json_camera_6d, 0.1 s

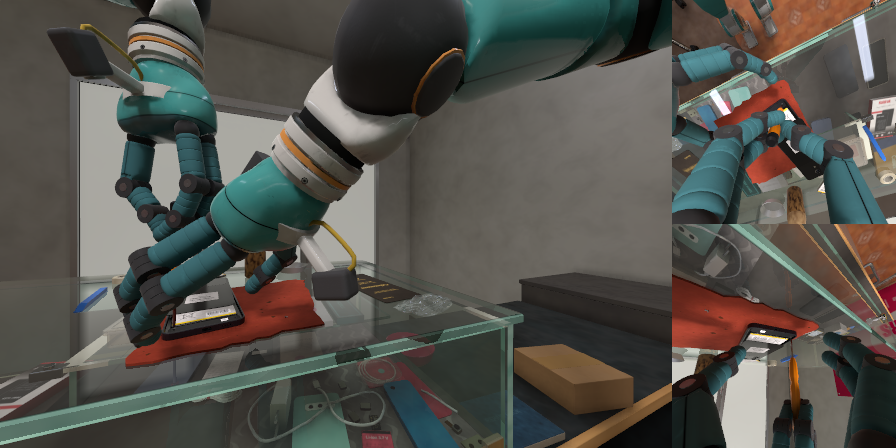R -115 67 209, -64 69 34, -47 0 -88, 85, tips 0 -51 145, 12 51 147, -12 51 147. L -164 3 219, 0 100 -1, -99 0 13, 0, tips 0 4 144, 12 -7 146, -12 -6 145. Base. Head -22 0. Camera 114, 0 -100 0
{"right": {"position": [-0.115, 0.067, 0.209], "rotation": [0.607, 0.725, -0.325, -0.473, 0.001, -0.881], "gripper": 0.085, "thumb": [0.000, -0.051, 0.145], "index": [0.012, 0.051, 0.147], "middle": [-0.012, 0.051, 0.147]}, "left": {"position": [-0.164, 0.003, 0.219], "rotation": [-0.129, -0.007, -0.992, -0.992, 0.000, 0.129], "gripper": 0.000, "thumb": [0.000, 0.004, 0.144], "index": [0.012, -0.007, 0.146], "middle": [-0.012, -0.006, 0.145]}, "base": [0.000, 0.000, 0.000], "head": [-0.391, 0.001]}

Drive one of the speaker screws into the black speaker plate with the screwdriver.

{"right": {"position": [-0.115, 0.067, 0.209], "rotation": [0.607, 0.725, -0.325, -0.473, 0.001, -0.881], "gripper": 0.085, "thumb": [0.000, -0.052, 0.146], "index": [0.012, 0.051, 0.147], "middle": [-0.012, 0.051, 0.147]}, "left": {"position": [-0.164, 0.004, 0.219], "rotation": [-0.129, -0.007, -0.992, -0.992, 0.000, 0.129], "gripper": 0.000, "thumb": [0.000, 0.000, 0.142], "index": [0.012, -0.004, 0.145], "middle": [-0.012, -0.004, 0.144]}, "base": [0.000, 0.000, 0.000], "head": [-0.391, 0.000]}
